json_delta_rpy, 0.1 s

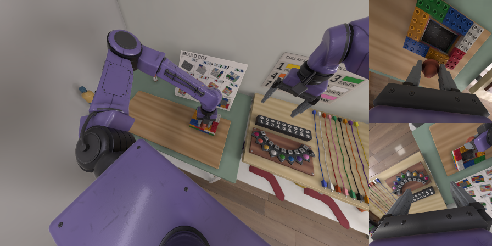R 538 -56 355, 0 0 -100, 0 100 0, 94. L 440 168 118, 0 0 -100, 51 -86 0, 42. Base. Head 38 59. Camera 104 42 704, 40 31 -86, 61 -79 0

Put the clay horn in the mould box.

{"left": {"position": {"x": 12.5, "y": 4.4, "z": -3.2}, "rotation": {"roll": 0.0, "pitch": 0.1, "yaw": -3.3}, "grip": 0.41}}
